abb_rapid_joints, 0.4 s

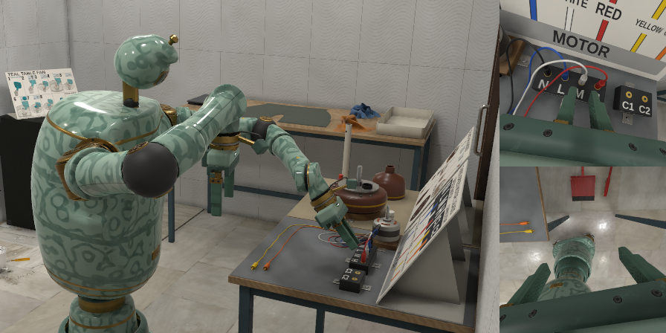R joints 122 47 -82 126 -108 124 -142, 373 -175 1075, 0 0 -100, 0 -100 0, 110. L joints 95 29 -98 90 67 -66 85, 663 105 885, 62 -14 -77, -17 -99 4, 21. Torso joints 257. Base. Camera 632 -1355 1519, -16 94 -29, 98 18 3
T_ROB_R: MoveAbsJ [121.7,47.0,-81.9,125.7,-108.2,124.4,-141.5], vmax, fine, tool0;
T_ROB_R: g_MoveTo 110.0;
T_ROB_L: MoveAbsJ [95.4,29.1,-98.1,90.1,67.1,-66.2,85.3], vmax, fine, tool0;
T_ROB_L: g_MoveTo 20.9;
Set_torso [257.2];
Set_base [0.0,0.0,0.0];

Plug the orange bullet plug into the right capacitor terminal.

T_ROB_R: MoveAbsJ [121.7,47.0,-82.0,125.7,-108.3,124.3,-141.5], vmax, fine, tool0;
T_ROB_L: MoveAbsJ [100.3,30.7,-96.1,95.9,92.4,-76.5,106.3], vmax, fine, tool0;
Set_base [-0.1,0.0,0.0];
